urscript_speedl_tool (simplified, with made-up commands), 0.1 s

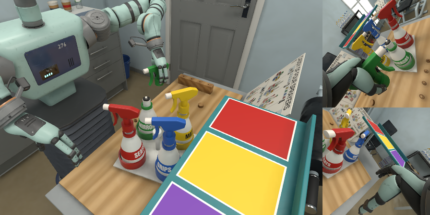R -232 353 255, 0 100 0, 94 0 -33, 81, tips 13 -10 103, 20 89 104, 5 89 105. L -13 412 648, 0 100 1, -47 -1 88, 29, tips 13 -17 104, 20 -60 105, 5 -59 105. Base. Camera 607, -1 66 76, 100 2 0

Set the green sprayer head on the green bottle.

right: speedl(in_tool([0.000, 0.000, 0.000, 0.00, 0.00, 0.00]), a=5)
right: rq_move(0)
right: set_thumb([0.000, 0.000, 0.000])
right: set_index([0.000, 0.000, 0.000])
right: set_middle([0.000, 0.000, 0.000])
left: speedl(in_tool([0.132, -0.156, -0.118, 0.01, 0.02, 0.67]), a=5)
left: rq_move(210)
left: set_thumb([0.000, 0.000, 0.000])
left: set_index([0.000, 0.000, 0.000])
left: set_middle([0.000, 0.000, 0.000])
set_base([0.000, 0.000, 0.00])
